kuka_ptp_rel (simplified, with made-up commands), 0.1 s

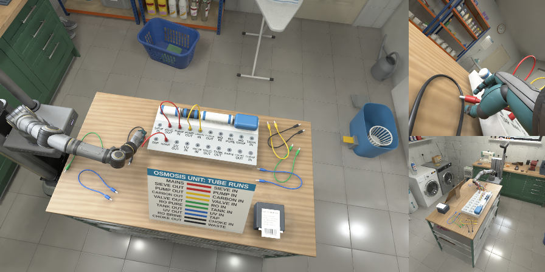R joints 29 68 38 42 33 72 -94, 642 30 29, 14 46 -88, 30 82 48, 17, tips 12 18 104, 13 60 105, 5 36 63. Torso joints 467. Base. Camera 1011 -502 1191, -5 45 -89, 99 14 2

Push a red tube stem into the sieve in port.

GRIP(17.7)
